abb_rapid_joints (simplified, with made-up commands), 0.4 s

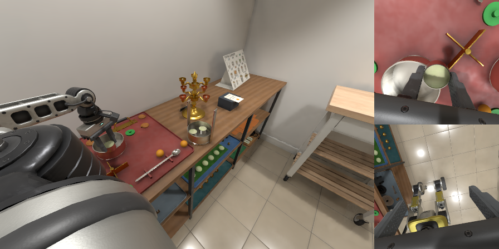R joints 152 34 -119 93 -41 99 -129, 370 -163 1253, 0 0 -100, 0 -100 0, 110. L joints 97 129 -105 109 -92 82 -84, 149 561 906, 4 -8 -100, -90 -44 0, 42. Torso joints 426. Base. Head 45 38. Camera 101 61 1312, 56 56 -62, 71 -71 0
T_ROB_R: MoveAbsJ [151.8,33.6,-118.7,93.5,-41.1,99.0,-129.5], v10, fine, tool0;
T_ROB_R: g_MoveTo 110.0;
T_ROB_L: MoveAbsJ [96.6,129.3,-104.6,109.2,-92.1,81.9,-83.7], v10, fine, tool0;
T_ROB_L: g_MoveTo 42.4;
Set_torso [425.9];
Set_base [0.0,0.0,0.0];
Set_head [44.9,38.0];

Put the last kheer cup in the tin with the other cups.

T_ROB_L: MoveAbsJ [99.3,112.6,-109.0,110.3,-92.1,80.5,-77.8], v300, fine, tool0;
T_ROB_L: g_MoveTo 40.5;
Set_base [0.1,0.0,0.0];
Set_head [44.8,38.0];
